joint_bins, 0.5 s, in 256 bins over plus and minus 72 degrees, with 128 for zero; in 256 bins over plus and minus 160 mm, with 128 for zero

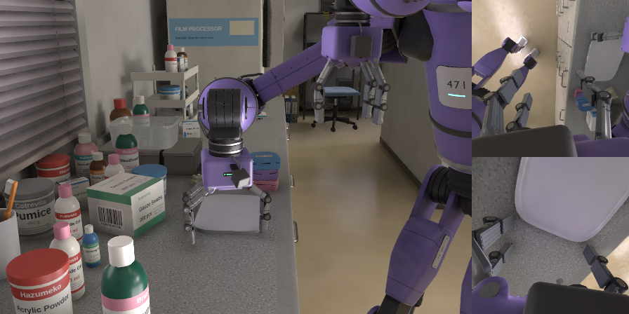R joints 56 54 -33 106 62 -100 172, 529 -200 11, 0 0 -100, -84 55 0, 128. L joints 116 34 -67 127 -80 93 -4, 313 -97 232, 0 -1 -100, 84 -54 0, 92. Torso joints 462. Camera 1025 426 407, -61 -74 -29, -77 64 -1

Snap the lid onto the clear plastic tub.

125 130 129 130 127 130 127 254 128 128 128 128 128 128 128 184 128
